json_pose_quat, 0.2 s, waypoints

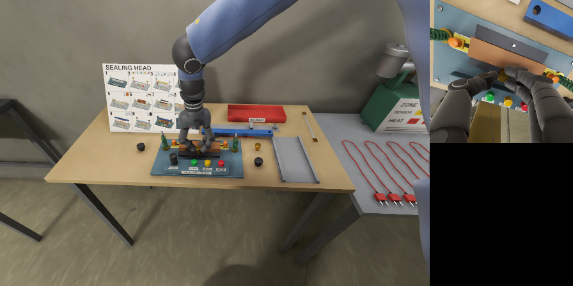R 658 23 64, 0 0 -100, 18 -98 0, 12, tips 0 -17 177, 15 15 178, -15 18 178. Base. Head -4 43. Camera 140 -9 573, 72 -5 -69, -7 -100 0
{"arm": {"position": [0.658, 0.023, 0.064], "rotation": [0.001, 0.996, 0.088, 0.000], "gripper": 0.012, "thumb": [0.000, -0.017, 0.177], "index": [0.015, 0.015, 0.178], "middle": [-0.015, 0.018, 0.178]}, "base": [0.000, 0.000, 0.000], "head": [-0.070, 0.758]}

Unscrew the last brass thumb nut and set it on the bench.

{"arm": {"position": [0.654, 0.023, 0.062], "rotation": [0.000, 0.952, 0.306, -0.002], "gripper": 0.000, "thumb": [0.000, -0.006, 0.172], "index": [0.015, 0.009, 0.175], "middle": [-0.015, 0.011, 0.175]}}
